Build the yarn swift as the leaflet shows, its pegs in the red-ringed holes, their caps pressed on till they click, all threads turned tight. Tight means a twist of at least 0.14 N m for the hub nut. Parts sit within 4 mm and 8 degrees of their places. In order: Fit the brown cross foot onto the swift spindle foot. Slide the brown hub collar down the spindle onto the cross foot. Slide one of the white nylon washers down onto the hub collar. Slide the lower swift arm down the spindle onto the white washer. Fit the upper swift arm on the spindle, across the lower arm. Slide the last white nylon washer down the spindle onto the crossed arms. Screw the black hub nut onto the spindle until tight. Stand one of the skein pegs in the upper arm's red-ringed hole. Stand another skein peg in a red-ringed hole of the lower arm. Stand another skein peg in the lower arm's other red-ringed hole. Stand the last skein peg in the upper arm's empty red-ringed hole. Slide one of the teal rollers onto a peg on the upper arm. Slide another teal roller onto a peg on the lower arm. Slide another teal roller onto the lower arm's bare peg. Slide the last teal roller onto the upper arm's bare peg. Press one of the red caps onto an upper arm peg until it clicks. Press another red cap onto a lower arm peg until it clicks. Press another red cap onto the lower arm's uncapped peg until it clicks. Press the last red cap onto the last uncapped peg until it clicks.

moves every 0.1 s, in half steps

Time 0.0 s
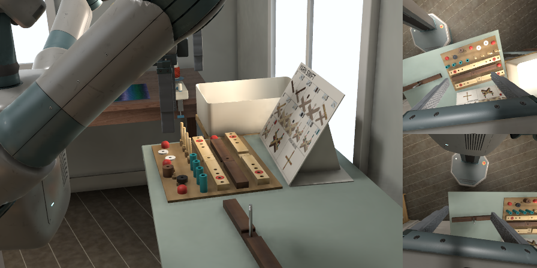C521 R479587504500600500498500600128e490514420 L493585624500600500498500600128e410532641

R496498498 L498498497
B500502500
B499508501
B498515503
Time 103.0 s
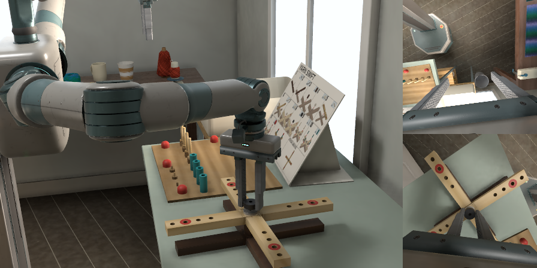C521 R521646520500600500413500550033e458567464 L444585755500600500482500598128e360532758

hold
hold
R497498499500474500500e506494506
R497498499500432500500
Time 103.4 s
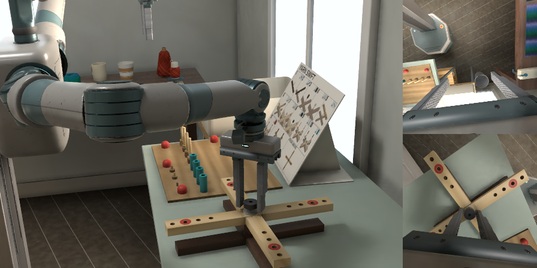C521 R521647520500600500412500548041e458567464 L444585755500600500482500598128e360532758

R498498501500390500500
R500498500500366500500e504502502
R499498498500356500500
R499498498500354500500
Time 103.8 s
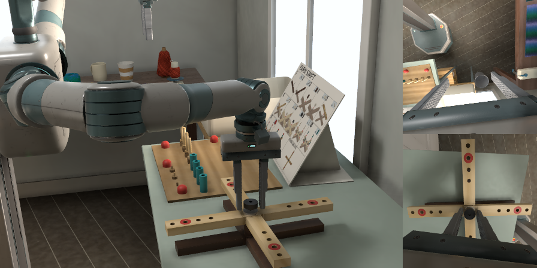C521 R521647520500600500401500484041e458568464 L444585755500600500482500598128e360532758

R497498499500354500500e504504502
R497498499500354500500
R497498499500352500500
R497498499500352500500e504502502
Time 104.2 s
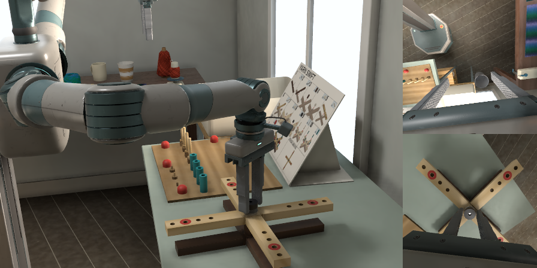C521 R521647520500600500444499417041e458569464 L444585755500600500482500598128e360532758

R499498498500352500500
R499498498502352499500
R499498498502352499500
R499498498500354500500e500500500
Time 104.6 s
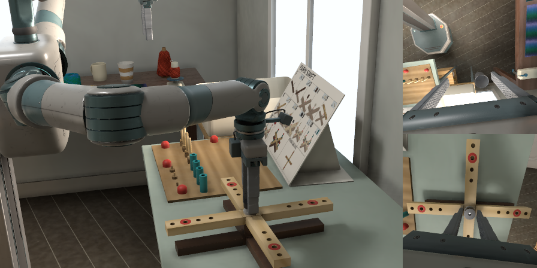C521 R521647519500600500523500403041e458569463 L444585755500600500482500598128e360532758

R497498499500354500500
R498498501500354500500
R497498499500352500500
R499498498500352500500e504504502
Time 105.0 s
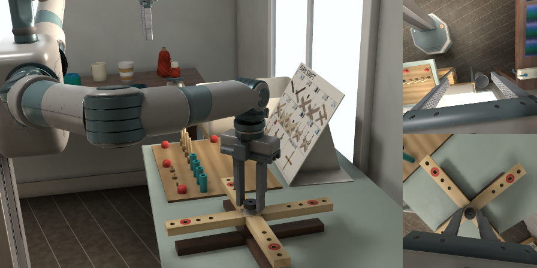C521 R521647520500600500581500442041e458570463 L444585755500600500482500598128e360532758

R499498498500352500500
R499498498500352500500
R497498499500352500500e504504502
R497498499500354500500
